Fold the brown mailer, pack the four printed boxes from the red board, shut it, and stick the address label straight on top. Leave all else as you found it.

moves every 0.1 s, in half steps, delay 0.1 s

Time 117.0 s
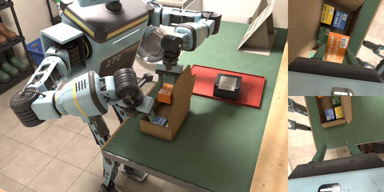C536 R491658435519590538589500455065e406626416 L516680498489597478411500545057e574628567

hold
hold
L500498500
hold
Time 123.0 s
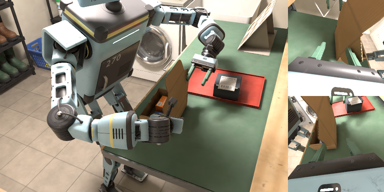C536 R519672452532551580593500463065e426646419 L548673507453550428416500554065e573641623

R522500553502518500500 L469502454500482500500
R524502551500514500464 L475500455498486500464
R519500543500508498500 L480498461500492500500
R516502532500504500460 L483500470500496500461
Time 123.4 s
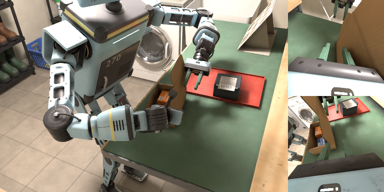C536 R524672463540550577589500454019e425648420 L542673496461550423411500545020e575641615

R510502517 L492500483
R505500507 L497502494
R502500502
hold
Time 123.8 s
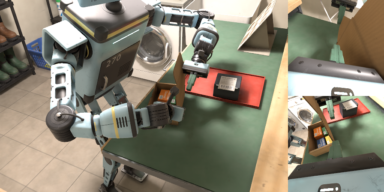C536 R525673465540550577588500453000e427648420 L541673494461550422411500545000e576641612

hold
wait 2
R494500479 L526500505
R493500459500500500510 L549500512500500500510
R507500455500500500509 L557498531500500500507e492494537
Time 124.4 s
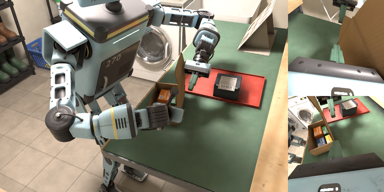C536 R524673459540550577588500453009e426648420 L548673496461550423411500545005e575641614

R524500465500498500519 L554500553500500500510e485492555
R535498480500490500500 L550500572e479490572
R535500492500484500519 L542502584500500500509e475486578
R532500500500482500500 L540498585e471480575
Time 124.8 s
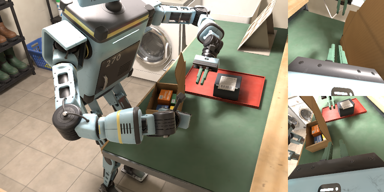C536 R532672455534550580592500461037e435648422 L558673513461550423410500545015e571639629

R530500502500480500515 L540498585500500500509
R530500502498478500500 L538500585
R528502501498478500514 L540502585500502500520
R528500501500480500500 L540500587
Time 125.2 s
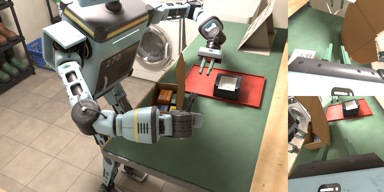C536 R538673455520550584597500477065e450646426 L567673532461550423411500545044e564634644

R526500501500480500500 L538500589500504500527
R516500502 L536500589
L535500581500504502500
L521500547
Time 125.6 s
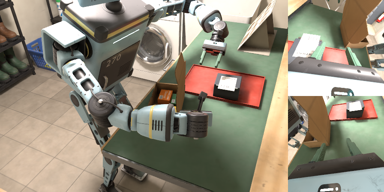C536 R541673455514550585599500484065e460644431 L574673549459550424412500547065e556627654

R500500498500500500500 L506500515
L500500500500500500500
hold
hold
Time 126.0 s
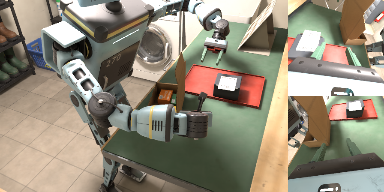C536 R541673455514550585599500484065e460644431 L575673551459550424412500547065e556627655

B497495504
B493487510
B490479515
L494496497500500498500 B488474518
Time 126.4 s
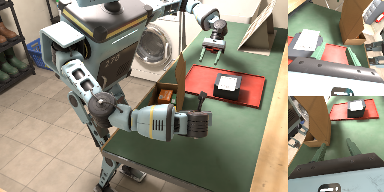C536 R539673456512550586599500486065e458644429 L570673552461550423411500545065e548627655

B487472520
R500500500 B488475518
B490481514
L502502502 B495490508
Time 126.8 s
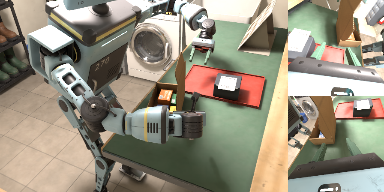C536 R532672455508550586600500492065e454644425 L558672553465550421408500540065e532627655

hold
hold
hold
hold
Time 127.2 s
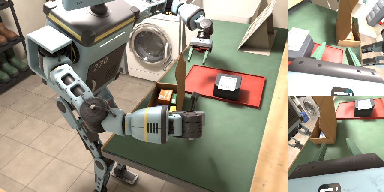C536 R533673456507550586600500492065e454644425 L559673554466550421408500540065e531627656

hold
hold
hold
R498496516 L485504476500502500500
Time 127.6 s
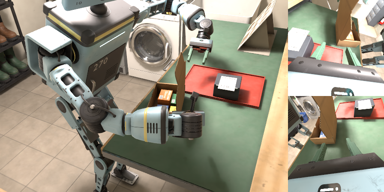C536 R533672456507550586600500492065e454644425 L558673553466550421408500540065e531627656

R496494532 L471504452500504500500
R502496536500496500500 L474502451500506500500
R506498531 L485500460500506500500
R506500519500496500500 L495502477
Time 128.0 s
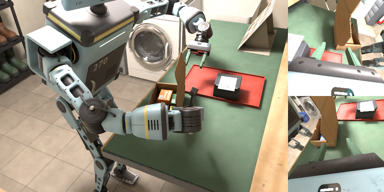C536 R533671463505550586600500494065e454645425 L553673544462550422410500543065e535631651

R501500506
R500500502500500500500
hold
R500500500
